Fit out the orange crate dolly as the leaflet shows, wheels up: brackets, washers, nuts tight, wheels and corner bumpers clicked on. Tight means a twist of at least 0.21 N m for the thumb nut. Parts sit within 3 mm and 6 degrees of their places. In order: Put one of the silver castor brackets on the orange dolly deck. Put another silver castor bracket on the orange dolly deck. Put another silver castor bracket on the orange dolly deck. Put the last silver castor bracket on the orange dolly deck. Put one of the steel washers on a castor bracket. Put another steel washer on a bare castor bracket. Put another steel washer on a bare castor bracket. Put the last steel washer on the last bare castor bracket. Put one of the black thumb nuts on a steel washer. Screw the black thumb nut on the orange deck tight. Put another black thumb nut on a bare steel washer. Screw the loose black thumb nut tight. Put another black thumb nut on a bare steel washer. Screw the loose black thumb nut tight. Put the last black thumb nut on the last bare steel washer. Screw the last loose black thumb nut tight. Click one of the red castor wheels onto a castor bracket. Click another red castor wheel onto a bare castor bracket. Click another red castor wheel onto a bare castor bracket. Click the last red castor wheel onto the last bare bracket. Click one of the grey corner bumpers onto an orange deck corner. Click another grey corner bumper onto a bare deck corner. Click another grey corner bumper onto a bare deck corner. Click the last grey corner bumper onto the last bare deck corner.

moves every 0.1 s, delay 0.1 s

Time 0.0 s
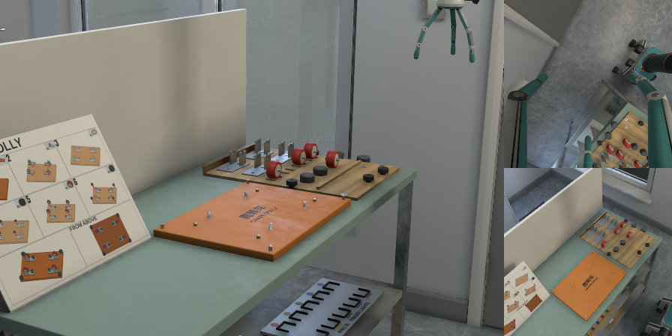C517 R647589870500600500460500408175t500404700i583548700m417548700e734532845

R501498498
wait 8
R500499499
R499499499t500506500i495497500m505497500
R498499500t500512500i490494500m510494500
Rt500512500i490494500m510494500
Rt500511500i491495500m509495500
Rt500511500i490495500m510495500
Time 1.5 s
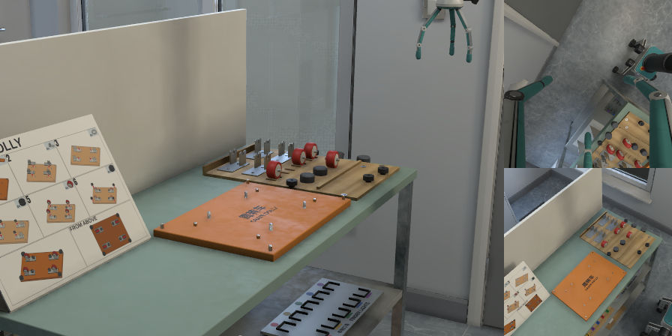C517 R646589870500600500460500408153t500417700i572541700m428541700e733533846

R500498498t500511500i491495500m509495500
Rt500511500i491495500m509495500
Rt500511500i491494500m509494500
Rt500511500i491494500m509494500
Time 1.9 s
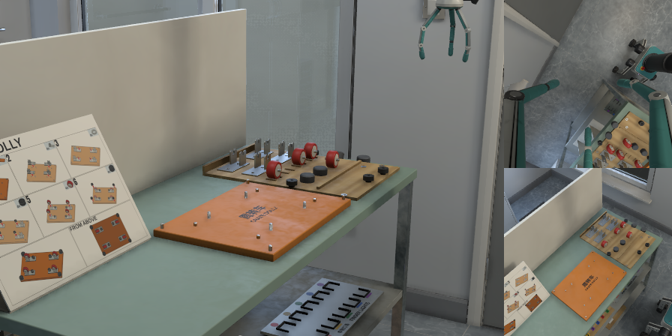C517 R646589870500600500460500408129t500430700i562536700m438536700e733533846

Rt500511500i490494500m510494500
R501498498t500511500i490495500m510495500
R501497497t500511500i490495500m510495500
Rt500512500i490494500m510494500
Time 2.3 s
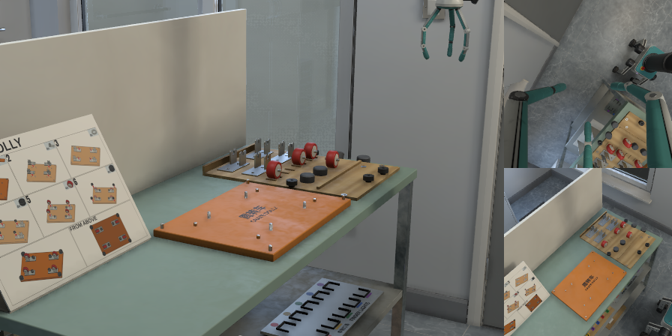C517 R646589870500600500460500408099t500445700i549528700m451528700e733533846

Rt500512500i490494500m510494500
Rt500512500i490494500m510494500
Rt500505500i491495500m509495500
Rt500504500i495497500m505497500
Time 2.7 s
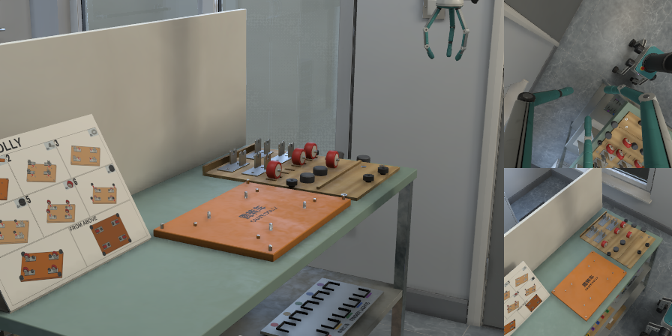C517 R646589870500600500460500408068t500461700i536521700m464521700e733533846

Rt500504499i497498499m503498499
Rt500502500i499499500m501499500 B501501502
Ri499499500m501499500 B503504509
B507509521
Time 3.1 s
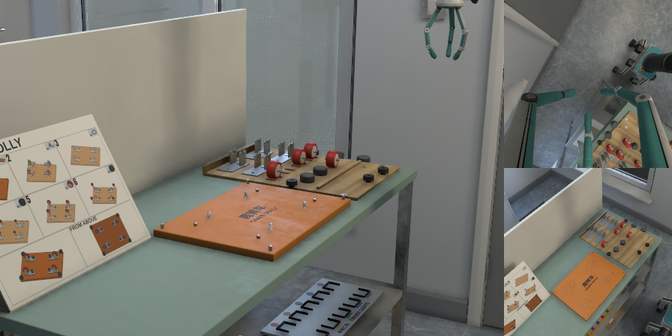C517 R646589870500600500460500408056t500466699i530517699m470517699e733533846

B511514533
B515519544
B518524554
B520528563
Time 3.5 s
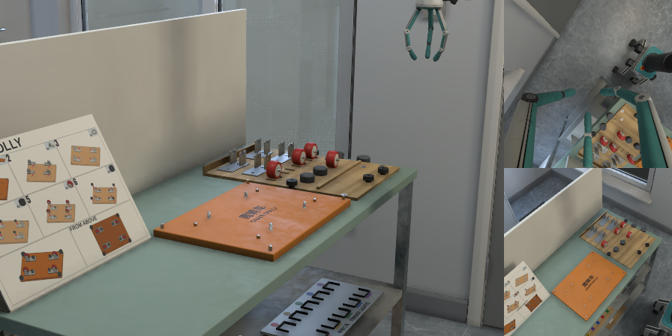C517 R625589863500600500469499405056t500465700i530517700m470517700e713533846

B522530570
B523532574
B524533577
B524533577
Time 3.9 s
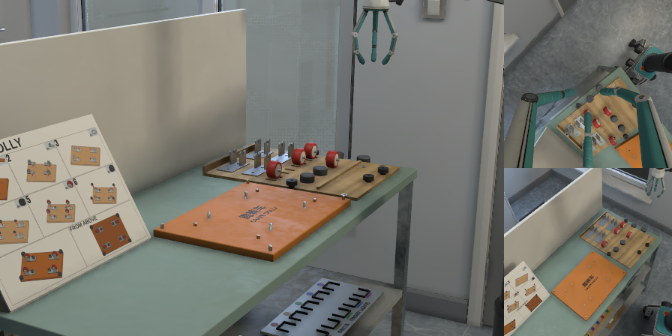C517 R581589838500600500489500401056t500465700i530517700m470517700e671533840

B524532575
B523530571
B521528565
B518524558
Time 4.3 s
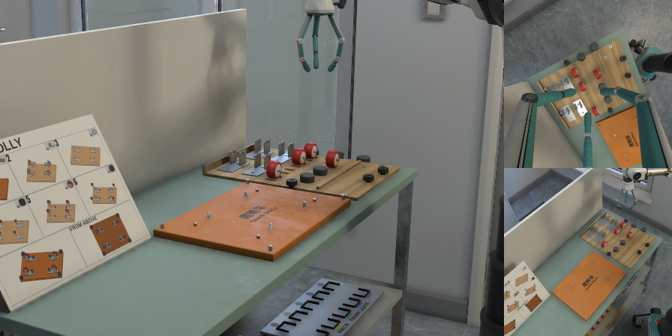C517 R539589801501600500512500401056t500465700i530517700m470517700e627533824

B515520548
B512516537
B508511526
B504505513
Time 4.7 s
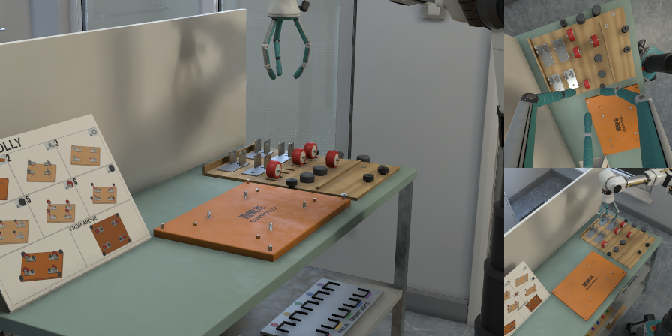C517 R517589772501600500527500404056t500465700i530517700m470517700e600533808

hold
hold
hold
hold
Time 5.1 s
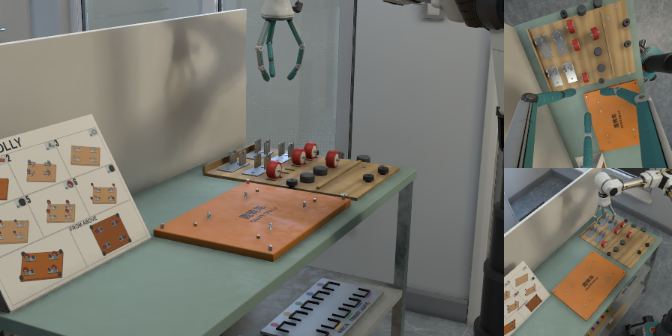C517 R514589768500600500529500404056t500465700i530517700m470517700e597532806

hold
hold
hold
hold
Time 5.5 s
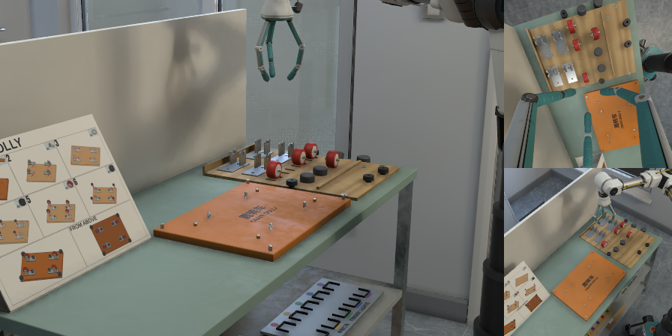C517 R514589768500600500529500404056t500465700i530517700m470517700e597533806

hold
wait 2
R501500499500502500500
R500501500500506500500
R499504501500511500500
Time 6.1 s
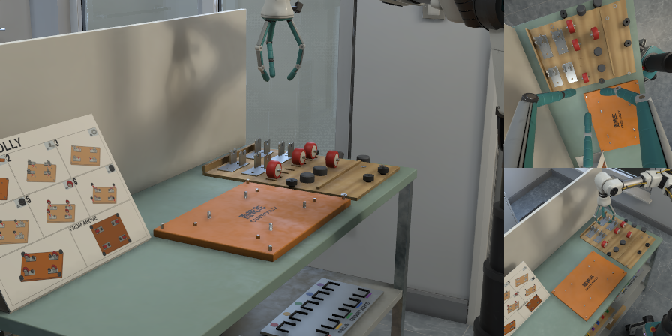C517 R514589768500600500528500404056t500465700i530517700m470517700e596533806

R498507502499516500500
R497509503499521500500
R496512505499526500500
R495514506499531500500
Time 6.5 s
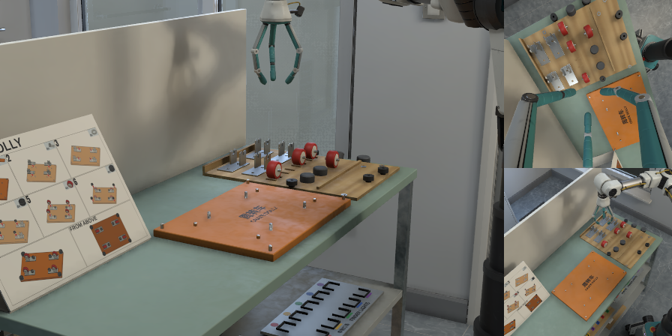C517 R513592769501600499510499401056t500465700i530517700m470517700e596533806

R495517507499536499500
R494519508499540499500
R494521509499543499500
R494522510500546499500
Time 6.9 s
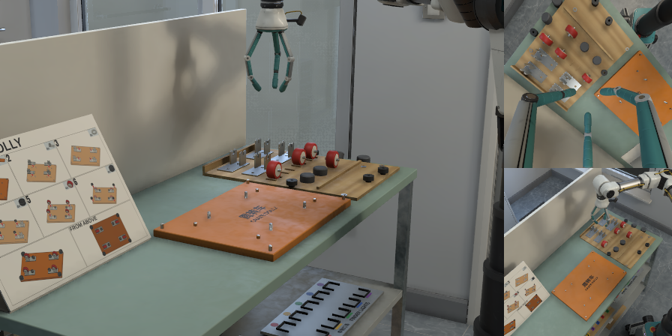C517 R511598771501600498471498404056t500465700i530517700m470517700e596533806

R494524512500549499500
R494525513500551499500
R494527514500552499500
R495527515500553499500
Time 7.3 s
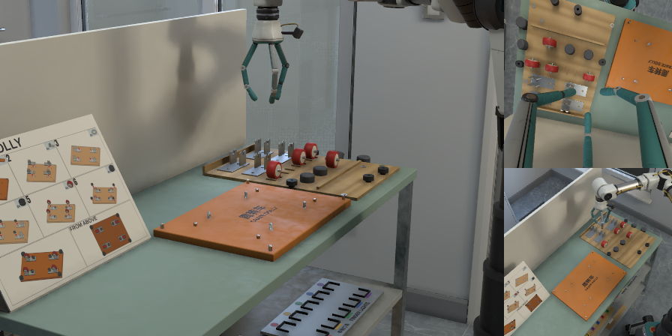C517 R508606775501600497426499433056t500465700i530517700m470517700e596534806

R496527516500554498500
R497527517501554499500
R497527518501553499500
R498526518502551499500
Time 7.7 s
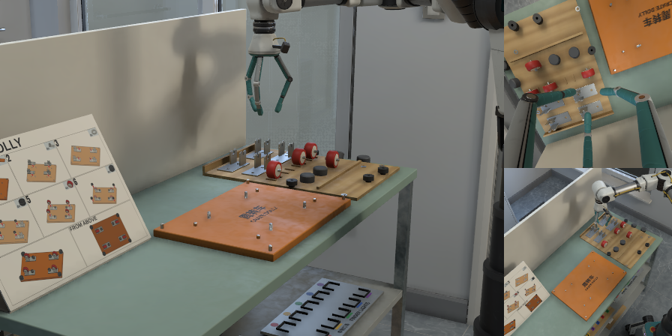C517 R506615781501600496401501486056t500465700i530517700m470517700e595535805

R499525518502549499500
R500523517502547499500
R501522517501544500500
R502520516501540500500
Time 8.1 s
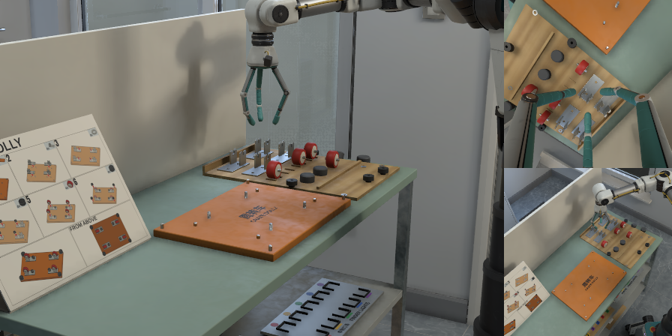C517 R505623787501600498408502539056t500465700i530517700m470517700e595536805

R502518515502536501500
R502515513502532500500
R502513511502527500500
R502510509501522500500
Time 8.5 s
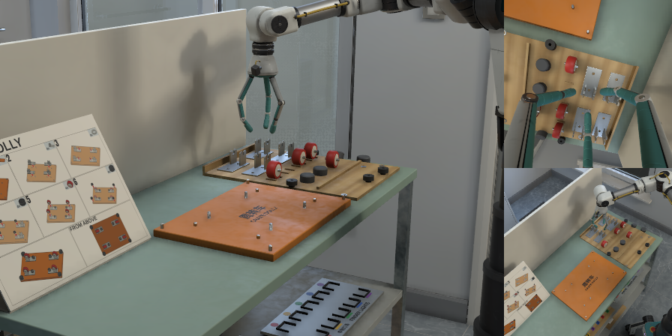C517 R505630792501600499430501572056t500465700i530517700m470517700e595537805

R502508507501517501500
R502504504501512501500
R502501502
R501499500500503500500
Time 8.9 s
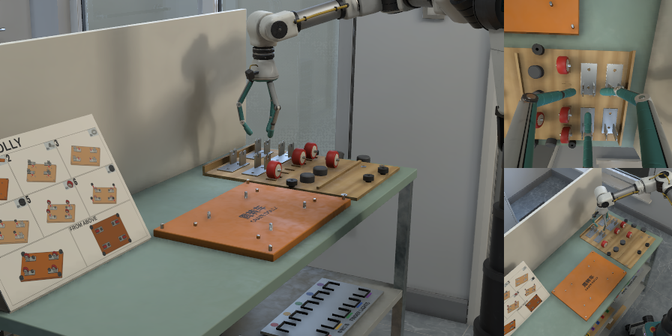C517 R506633794500600500445500584056t500465700i530517700m470517700e595537805

hold
R501499499
hold
hold
R502506499
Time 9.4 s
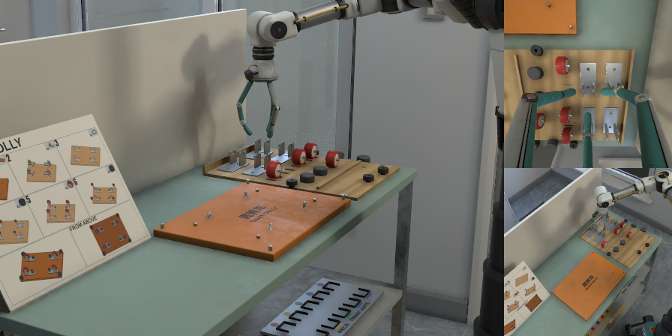C517 R505633795500600500446500584056t500465700i530517700m470517700e595537805

R502514499
R502523499500500501500
R501528499
R502527500
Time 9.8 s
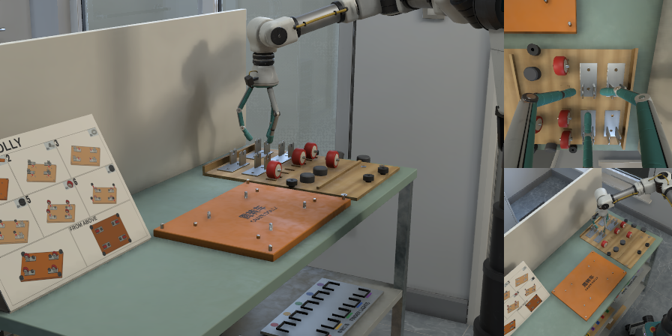C517 R506638794500600500446500584056t500465700i530517700m470517700e594538805

R502522500
R502513499
hold
R501501499
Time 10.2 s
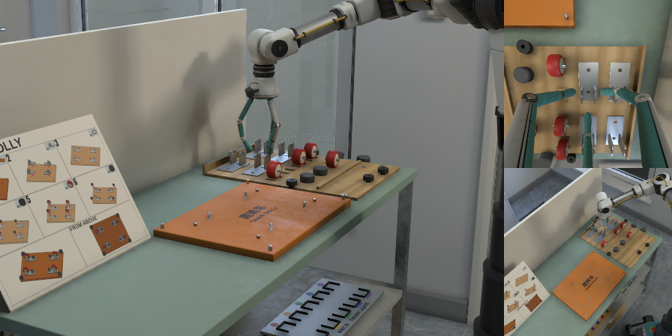C517 R506645795500600500446500584056t500465700i530517700m470517700e593541804

hold
hold
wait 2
R501506500501500500500
R501515501
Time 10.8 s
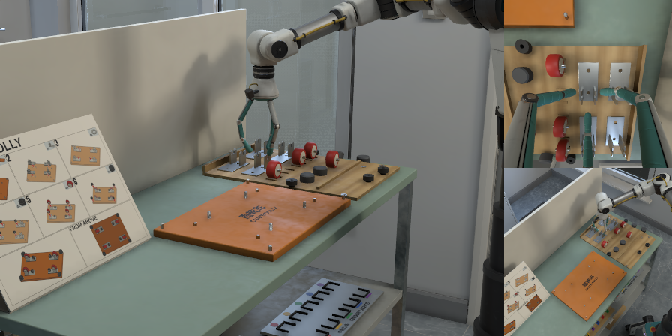C517 R506645795500600500446500584056t500465700i530517700m470517700e593541804

R501521501501501499500
R501521501
R502515499
R502508499500500500500
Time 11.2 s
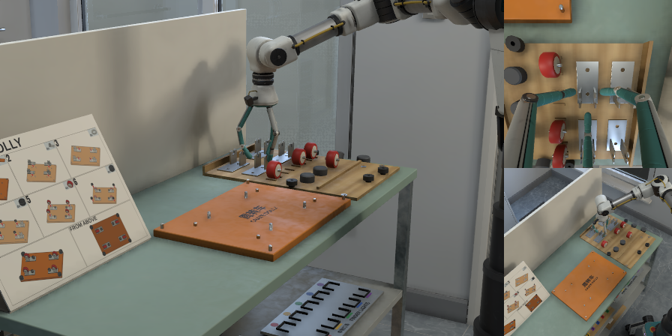C517 R505651795500600501447500585056t500465700i530517700m470517700e592544803

hold
hold
hold
Rt500506500i495497500m505497500
Rt500512500i490495500m510495500
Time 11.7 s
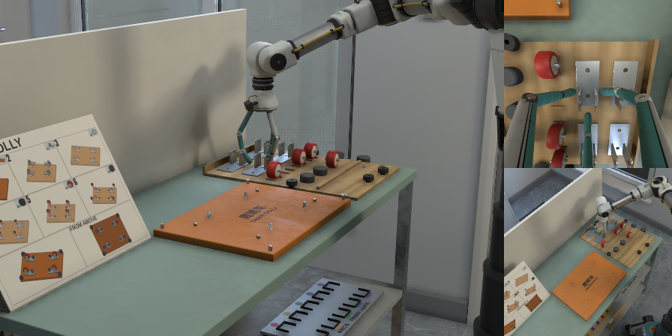C517 R506653795500600500447500585056t500466700i530517700m470517700e591545803

Rt500513500i489494500m511494500
Rt500502499i497499499m503499499
Rt500505498i493495497m505497498
Rt500510496i487490495m511494496
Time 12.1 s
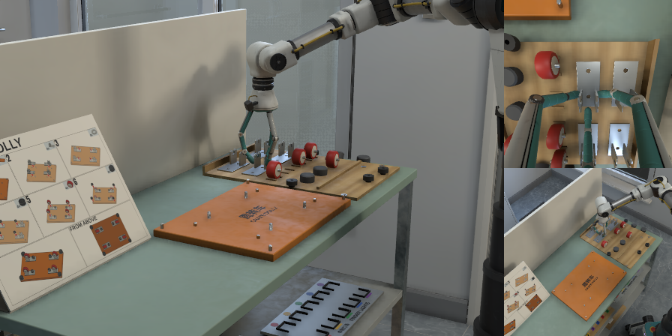C517 R506653795500600500447500585037t500475700i522514700m480511699e591545803

Rt500514496i484488494m514491495
Rm510494496
Rt500515496i484483494m508496498
Rt500515496i485481494
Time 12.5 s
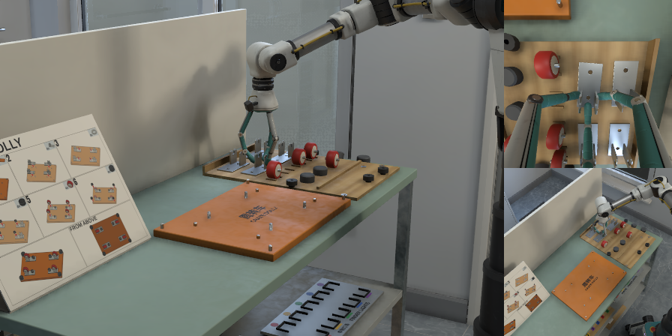C517 R506654795501600500447500585023t500477698i518516698m493504694e591545803

R501491499t500516496m503498499
R501480499i486480493
R501467495i486479493m501499499
R501457488i486478493
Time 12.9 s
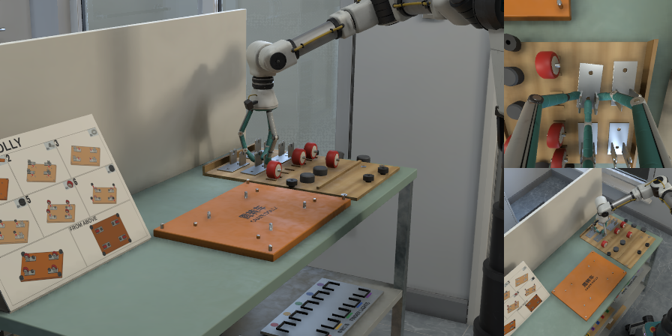C517 R505652795501600501447500585019t500478699i518516699m498501693e591544803

R500456473499500501500
R498464456
R497476441498500501500
R497487431498500501500i486477492
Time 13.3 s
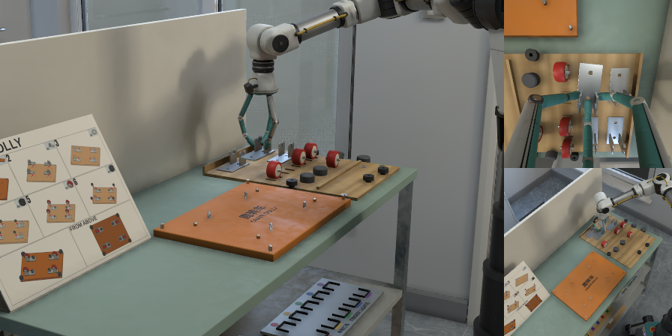C517 R505639786500600500447500585019t500478699i518516699m498501692e593541804

R496494426497500501500
R496496424497500502500i487477493
R497497423497500502500
R497498423497500502500e476522485
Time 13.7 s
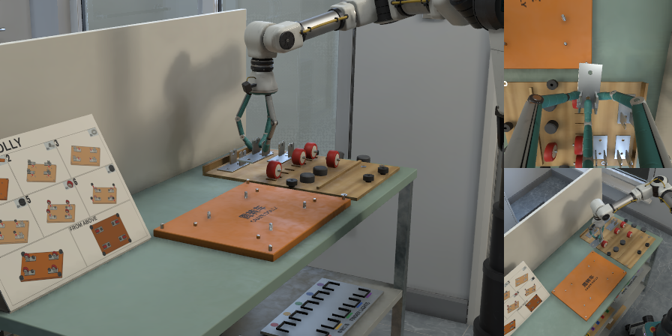C517 R504637766499600498447501585019t500477699i518515699m498501692e589545802

R497501427e475523483
R497506433497500501500
R498513448
R500520466498500501500i487477492
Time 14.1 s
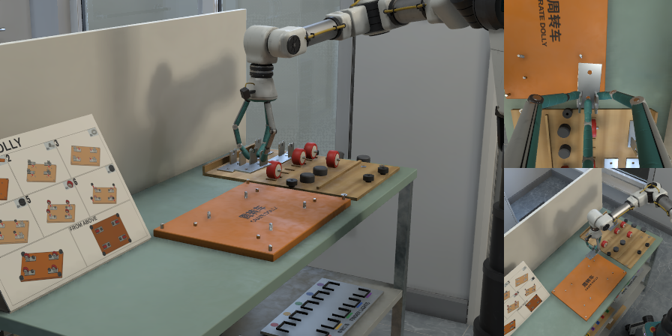C517 R503638740497600495447503585019t500477699i519515699m498501692e579555795

R501519483
R502513493
hold
hold
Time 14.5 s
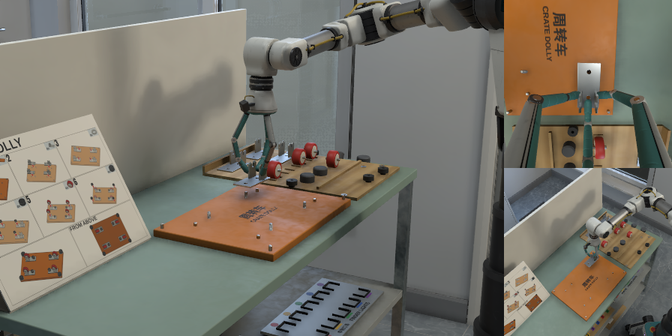C517 R503644734497600494447504585020t500477699i520514699m498501692e578558793

R501498499
hold
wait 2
R501501499501499500500
R501504499502498500500
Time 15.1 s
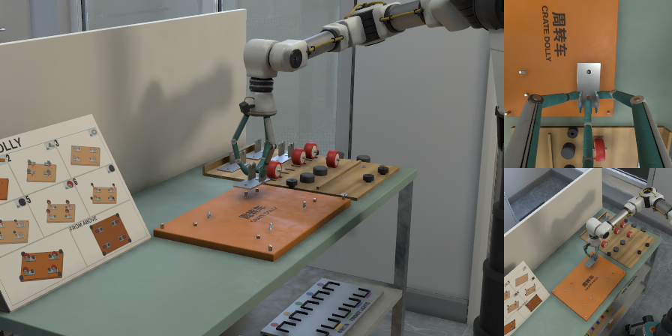C517 R502644734496600493447504585020t500477699i520514699m498501692e578558793

R501507499
R501508499
R501508499
R501509499
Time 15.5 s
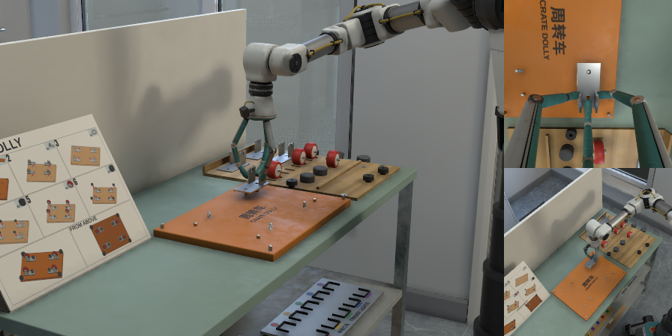C517 R502647734497600495445502584020t500477699i520514699m498501692e577559793

R502510499
R502510499
R502507499
R501503499
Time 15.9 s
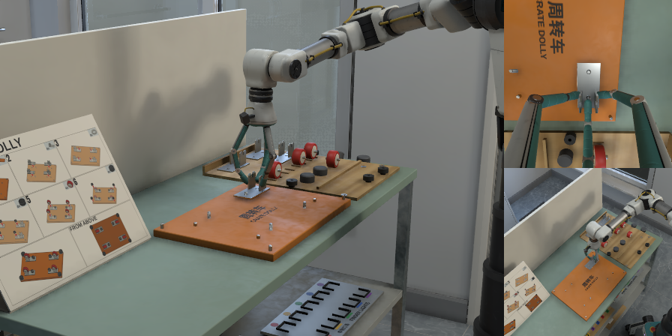C517 R502651734497600495445502584020t500477699i520514699m498501692e577561792

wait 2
Rt499512497i489483495
Rt500504499i496494499
Rt500499500i501500500
Rt500499500i501500500m499501500
R501500499t500498500i501500500m498501500
Rt500498500i502500500m497502501
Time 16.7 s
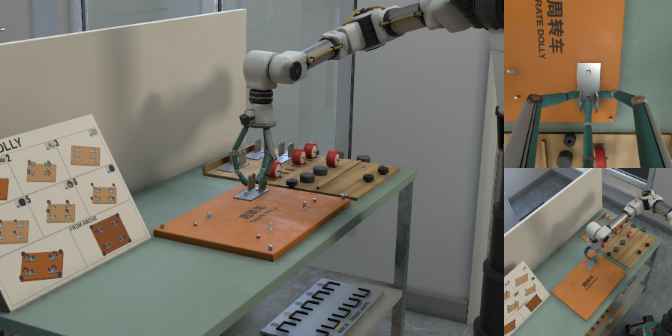C517 R502651734497600495445502584023t500475699i522515699m498501692e577561792

Rt500494500i505502500m491505502
Rt500491500i509504500m480511505
Rt500494500i506502500m480511505
Rt500498500i502500500m485509504
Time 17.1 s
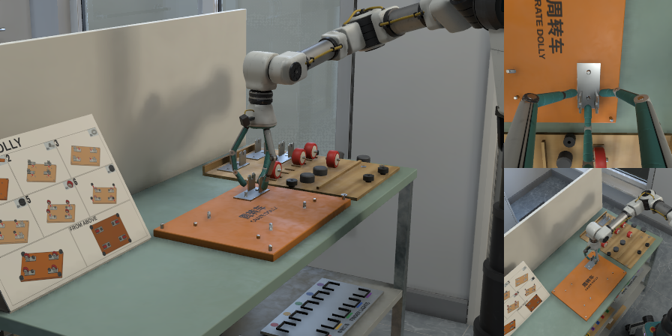C517 R502652734497600495445502584045t500467699i529518700m483510696e577561792

R502496499
R502486499i499499500m497502501
R501474501m498501500
R499462507501500500500
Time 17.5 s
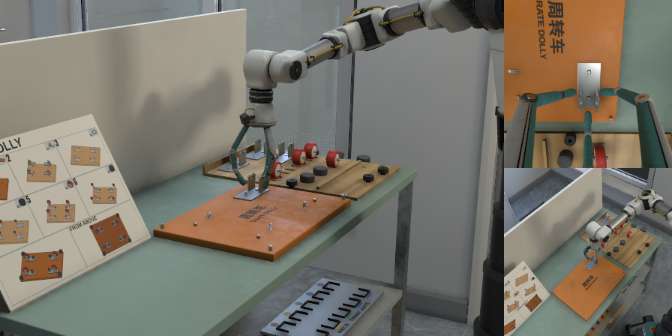C517 R502650734497600495445502584054t500466699i529517700m472516699e577561792

R498456517t500501500i499499500
R495462534501500499500t500504499i494496498m506497499
R492472551501500499500t500501500i499499500m501500500
R489484564t500505499i494496499m506497499
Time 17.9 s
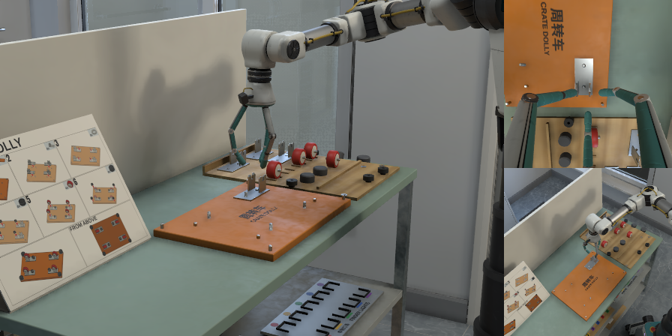C517 R500637743497600496445502584047t500469699i526515699m475515699e580554796

R488492571502501499500t500499501i502501501m497501501
R487496573
R487497574502501499500
R487498575502500499500
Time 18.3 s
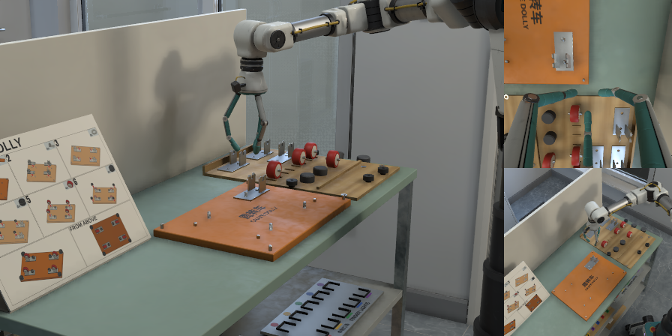C517 R496635763498600497446501584050t500468700i527515699m473516699e583550798

R488498574502500499500i501501500
R488499574502500499500e494500497
R488500572
R490508564502501499500
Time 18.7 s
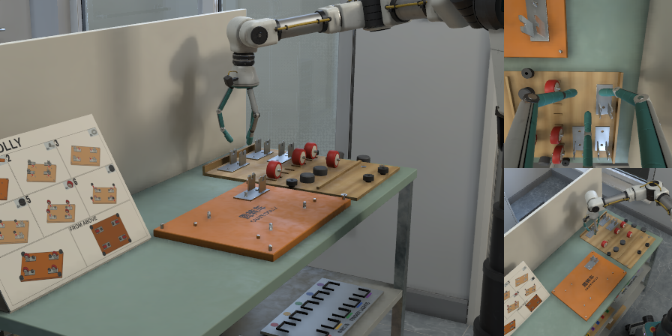C517 R491636787500600499446501584051t500468700i528516699m472516700e583549799

R492516552
R496523534
R498524518
R501518507
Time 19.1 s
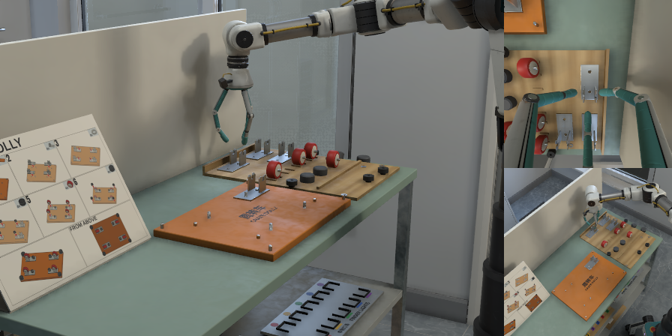C517 R488641803501600499447501585051t500468700i528516699m472516700e580552796

hold
hold
hold
hold
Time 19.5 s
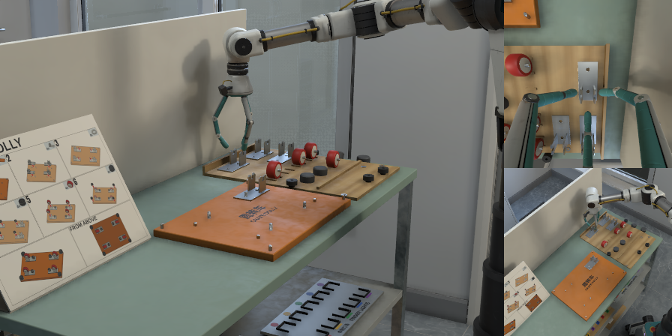C517 R488645804500600500447500585051t500468700i528516699m472516700e579554795

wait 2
R502506499
R502513499501499501500
R502518499
R502518499
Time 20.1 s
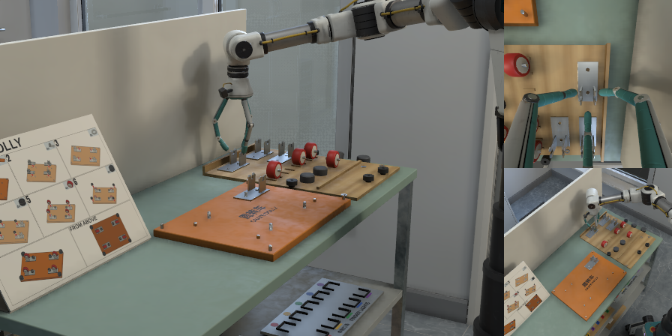C517 R488648804500600500446500584051t500468700i528516699m472516700e579554795

R501512499500500500500
Rt500503500i498499500m503499500
Rt500509500i493496500m507496500
Rt500512500i490494500m510494500
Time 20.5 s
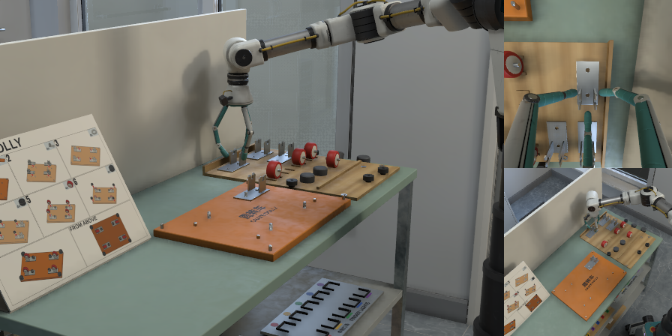C517 R488652805500600501446500584048t500470700i527516699m474515699e578556794

Rt500501500i499499500m501499500
Rt500503498i495496498m504498498
Rt500509496i487491494m511494495
Rt500513496i484490494m515492495
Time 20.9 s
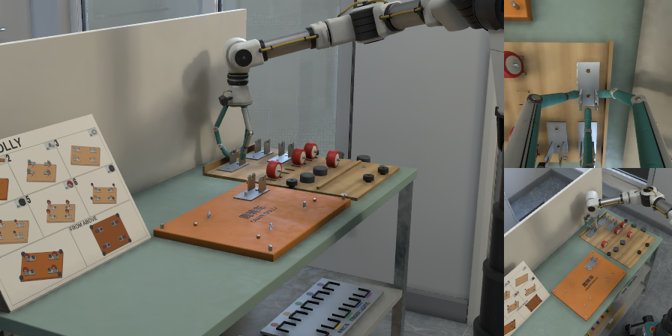C517 R488652804500600500446500584036t500475699i522514699m481511698e578556794

Rt500509498i489491497m507496498
R502496498500499501500t500511498i490487497m503498500
R501488493500496501500i492485497
R499479483500490500500
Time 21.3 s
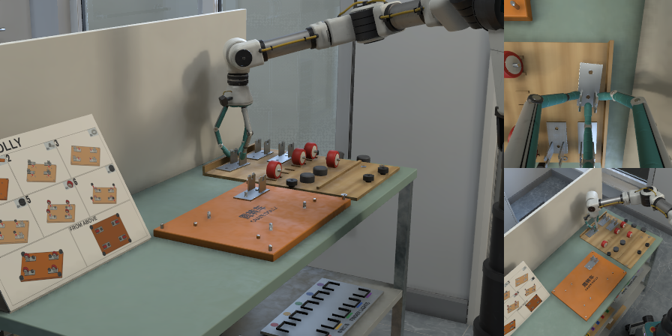C517 R488652804500600501446499584025t500477699i518516699m492505695e578556794

R496474464500477500500
R493474446500465500500
R491476433500456500500t500511497i489484495m501500500
R490478426501451499500t500513496i487482494m503498499
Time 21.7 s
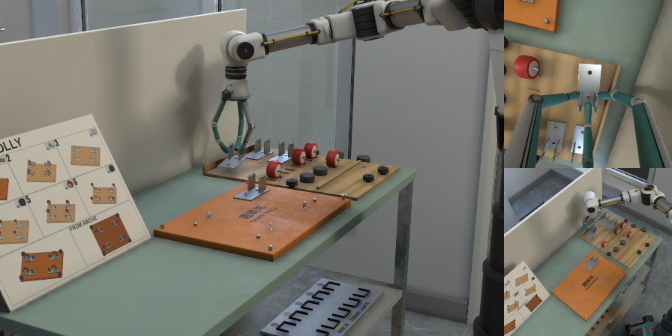C517 R486645793500600501426499567024t500477699i520515699m493504695e578555795

R489479424501449499500t500514496i485481493m505497498e479506484
R489479422500449499500t500515496i485480493m505497498e476507481
R489480422500449499500e475507479
R489481422500449499500e473507476
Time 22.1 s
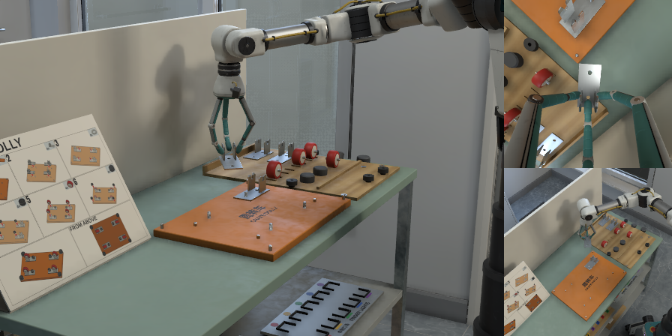C517 R483639769500600501402500518020t500478699i519515699m498501693e573556791

R489483423500448499500e471510472
R489485422500448499500e469510468
R489489422499448498500i486479493e469510465
R489491422499448499500
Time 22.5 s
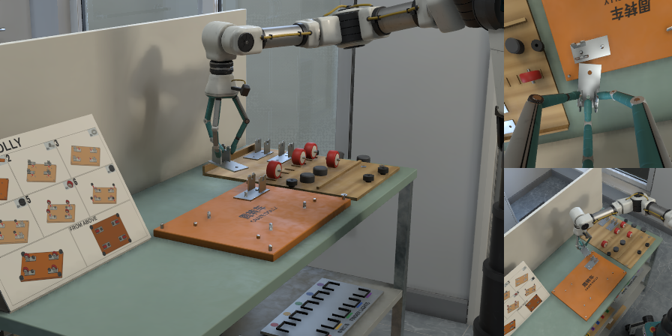C517 R479635744500600502408501461020t500478699i519515699m498501693e565559782

R489494422499448499500
R489495421500448499500
R489496421500448499500
R489497421500448498500
